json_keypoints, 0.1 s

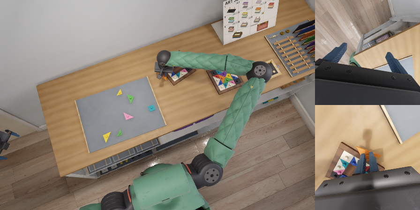R 711 -279 859, 0 1 -100, 48 88 0, 11. L 559 631 1045, 0 0 -100, 74 -67 0, 110. Camera 102 7 2222, 30 -12 -95, -38 -92 -1
{"right": {"points": [711.2, -279.7, 978.9, 703.3, -292.5, 858.9, 718.0, -265.5, 859.0]}, "left": {"points": [558.6, 631.1, 1164.6, 606.8, 587.6, 1044.5, 510.4, 674.9, 1044.6]}}

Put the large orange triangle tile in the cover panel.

{"right": {"points": [728.9, -328.9, 978.9, 722.6, -337.6, 859.0, 734.2, -321.3, 858.8]}, "left": {"points": [558.3, 631.3, 1164.6, 606.5, 587.7, 1044.5, 510.1, 675.0, 1044.6]}}
